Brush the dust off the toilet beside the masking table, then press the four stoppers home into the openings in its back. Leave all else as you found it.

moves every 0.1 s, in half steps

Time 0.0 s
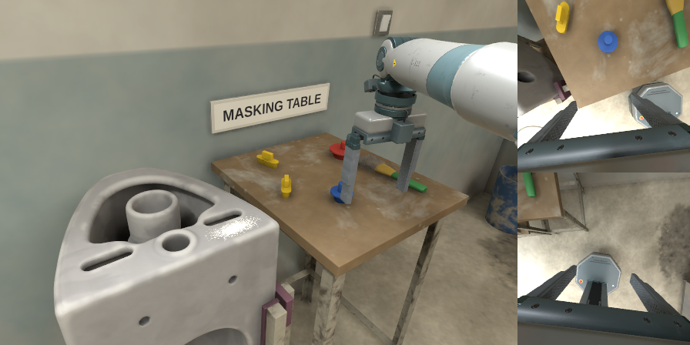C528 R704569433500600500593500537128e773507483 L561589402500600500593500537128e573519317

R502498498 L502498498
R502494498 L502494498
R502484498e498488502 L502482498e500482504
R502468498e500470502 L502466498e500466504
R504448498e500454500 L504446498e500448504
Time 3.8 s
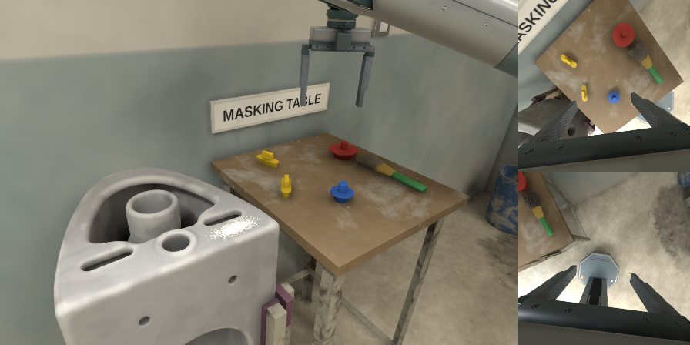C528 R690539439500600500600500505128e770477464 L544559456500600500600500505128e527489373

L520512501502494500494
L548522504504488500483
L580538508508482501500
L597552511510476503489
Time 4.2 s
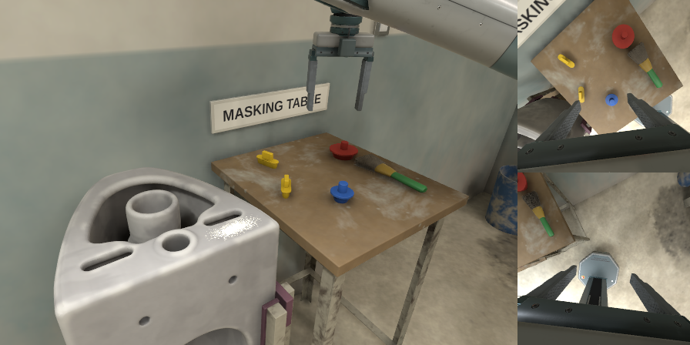C528 R689539440500600500600500505128e770477464 L548562457500600501600500510111e528488374

R504498498 L609564514512472503500
L615568515512470501489
L619570515512468501500
L621570515512468501489
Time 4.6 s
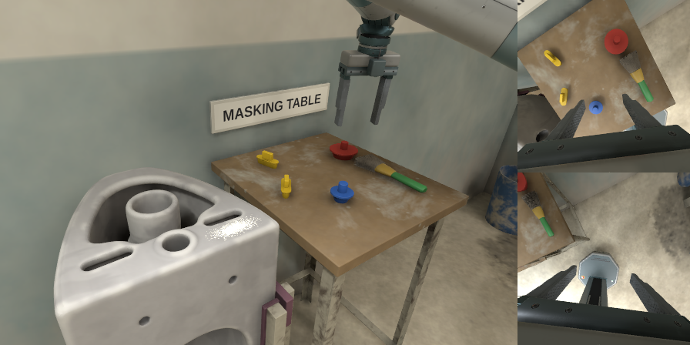C528 R689539440500600500600500505128e770477464 L565573460497600507597501525089e531483382

L623570515512468501500
L623570515512468501489e554462616
L621572515512468503500e565470631
L621574515512470503491
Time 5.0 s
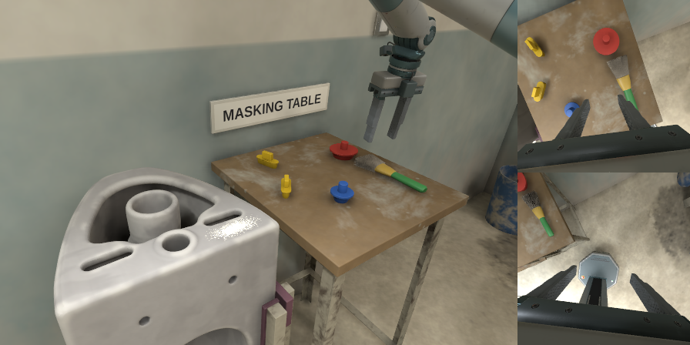C528 R689539440500600500600500505128e770477464 L583584463493599512591502541067e539475399

L615576515512472503500
L607578512512474501500
L586574508510480501500
L560564504506486500500
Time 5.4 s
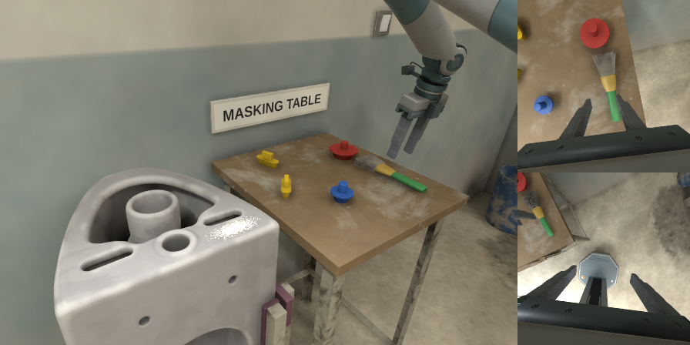C528 R689539440500600500600500505128e770477464 L599596465489598516584501554058e551475420

L534544501
L518524499502496498497
L508508499502498498497
hold
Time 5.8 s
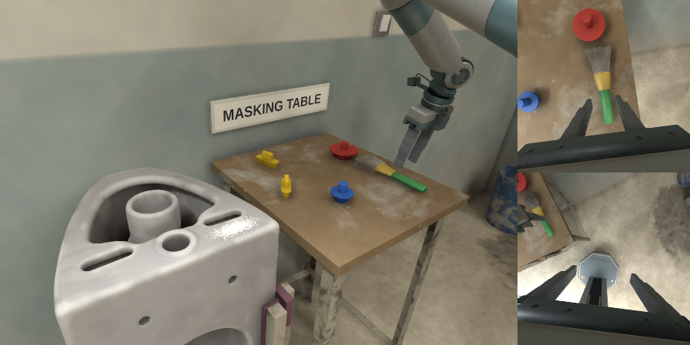C528 R689539440500600500600500505128e770477464 L603602466488598517582500557055e554478427

hold
hold
hold
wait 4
L504496496
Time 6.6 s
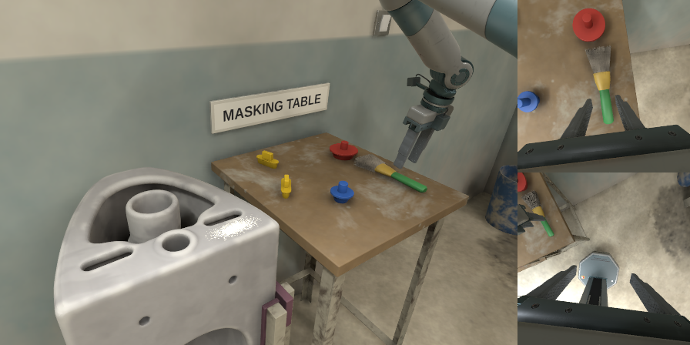C528 R689539440500600500600500505128e770477464 L603602466489598517582500557055e554478427

hold
hold
hold
hold
L502514498
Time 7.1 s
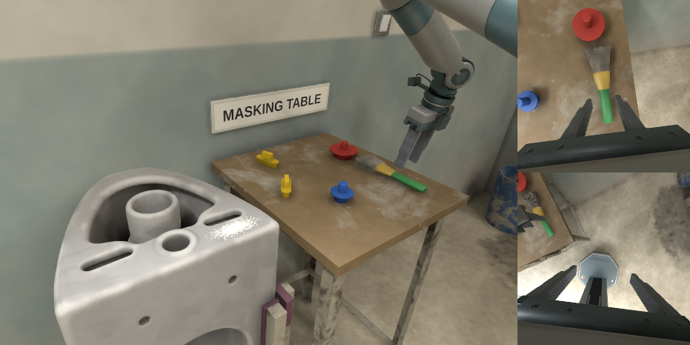C528 R689539440500600500600500505128e770477464 L603601466489598517582500557055e554478427

L504532500
L504556500500500502500
L506568500
L504566498
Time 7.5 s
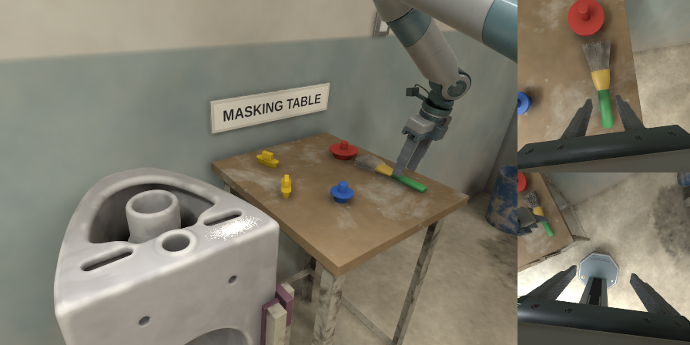C528 R689539440500600500600500505128e770477464 L604610466488598517582500557055e555483431

L504554498
L502534498
hold
hold
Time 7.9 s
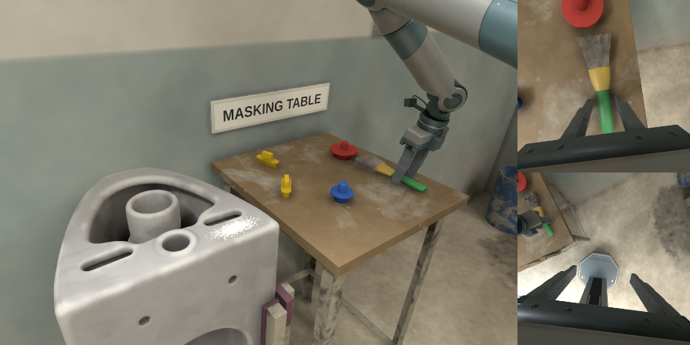C528 R689539440500600500600500505128e770477464 L604615466488598517582500557055e556489435

L502498498500500500460
L502498498500500500460
L502498498500500500462
hold
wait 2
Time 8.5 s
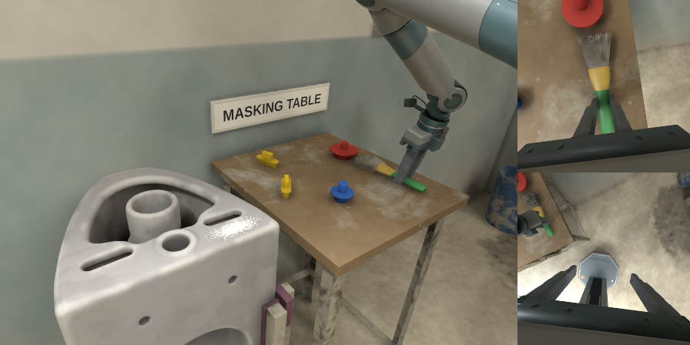C528 R689539440500600500600500505128e770477464 L604616466488598517582500557028e556489435

L502474498
L500448496
L496414494500498500500
L491390487498496500500e483426437
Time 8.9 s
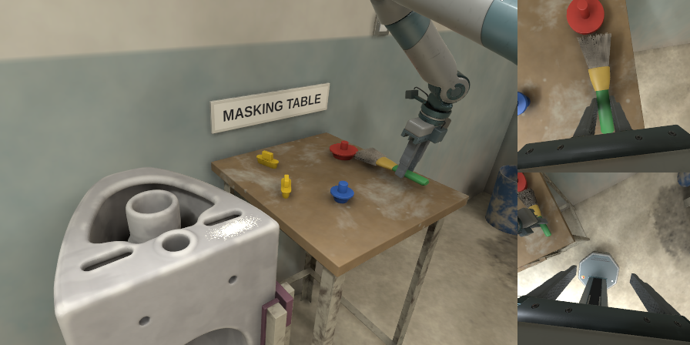C528 R689539440500600500600500505128e770477464 L603608466488598517582500558028e555484432

L481376481496492498500e472422414
L470372470494488496500
L455380459492482493500
L442390448490476493500
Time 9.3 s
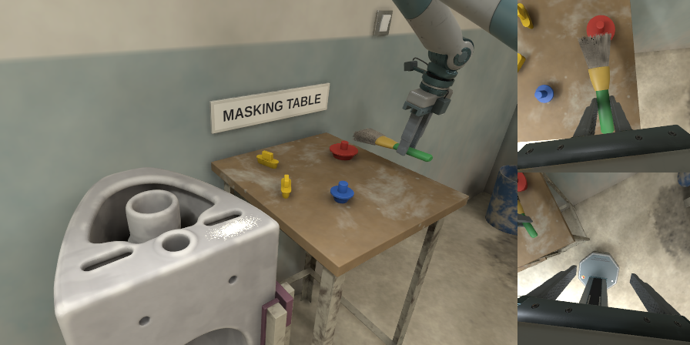C528 R689539440500600500600500505128e770477464 L598589462490599514578499563028e550473417

L429404435489470491500
L419420426487468489500
L414438419487464489500
L414454419487464487500e422566358
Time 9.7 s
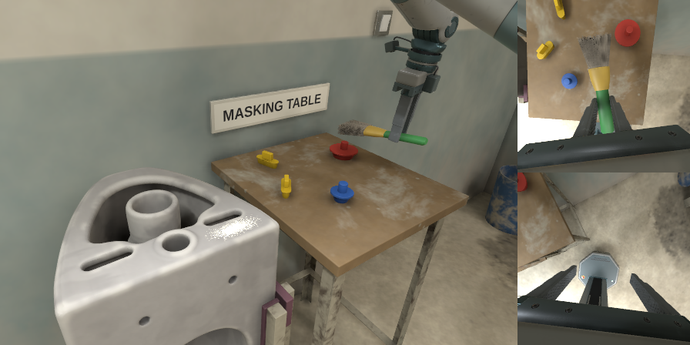C528 R689539440500600500600500505128e770477464 L586577451494600506566499575028e538473393

L423468428489468489500e435576379
L440480443491474491500
L463490463
hold
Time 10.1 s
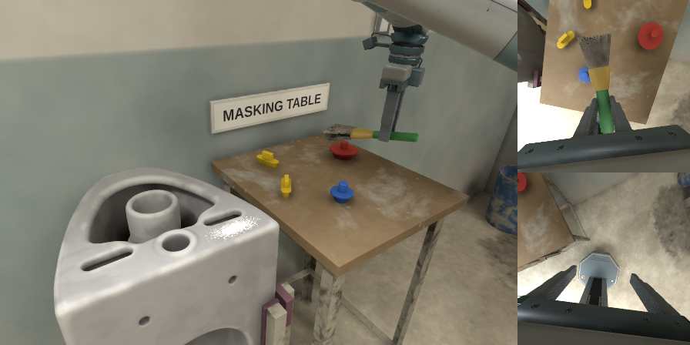C528 R689539440500600500600500505128e770478464 L577574443499600502555499583028e529484376

hold
L498498496
hold
hold
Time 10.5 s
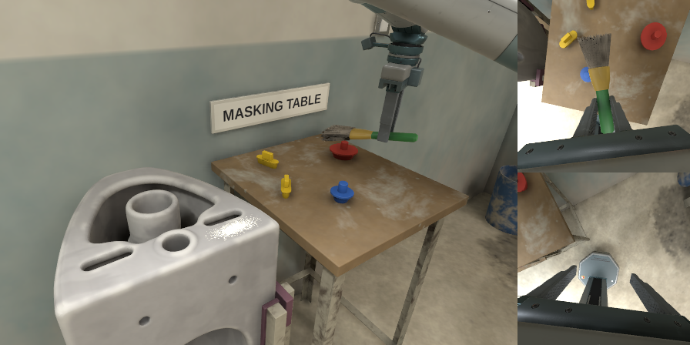C528 R689539440500600500600500505128e770477464 L576574442499600501555500584028e529485375

L485494483498492498500
L470492470496486496500e473570456
L459490461496482494500
L459492461497484492500e466622441
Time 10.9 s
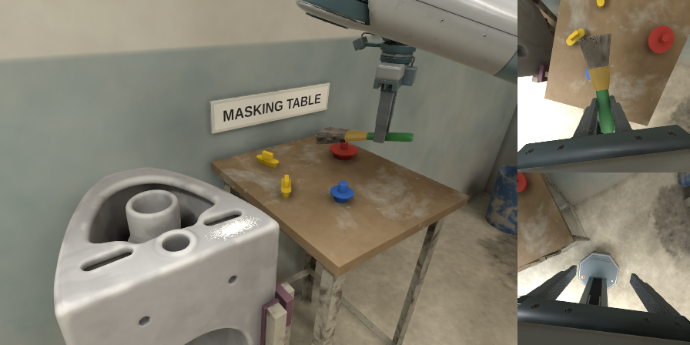C528 R689539440500600500600500505128e770477464 L571573438501600500549500587028e526493369

L464492465496486494500e475602452
L470494468496488496500e487562459
L472492470496488496500e501510464
L472492470496488496500
